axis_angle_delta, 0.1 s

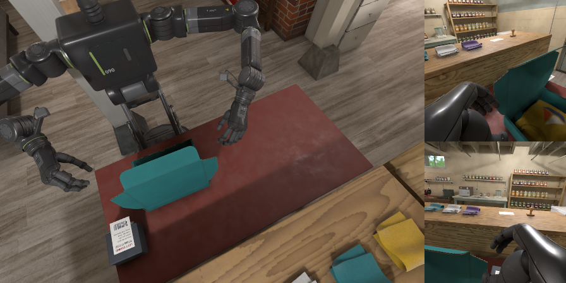R 486 -198 340, 37 56 -74, 93 -17 33, 42, tips 15 18 125, 23 76 126, 7 75 126, -10 40 66, -22 39 60. L 483 249 251, -9 -57 -82, -94 33 -12, 44, tips 15 -18 124, 21 -75 126, 1 -78 127, -12 -76 121, -28 -78 109. Base. Camera 853 83 932, -45 16 -88, 42 91 -5

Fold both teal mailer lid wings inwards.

right position: 1.3 -1.4 -1.0; rotation: 0.43 0.87 0.25 6.1; gripper: 4.2; thumb: 0.0 0.0 0.0; index: 0.0 0.0 0.0; middle: 0.0 0.0 0.0; little: 0.0 0.0 0.0
left position: 1.7 0.3 1.5; rotation: -0.37 0.32 0.87 7.4; gripper: 4.4; thumb: 0.0 0.0 0.0; index: 0.0 0.0 0.0; middle: 0.0 0.0 0.0; ring: 0.0 0.1 0.0; little: 0.0 0.0 0.0
base: 0.0 0.0 0.0
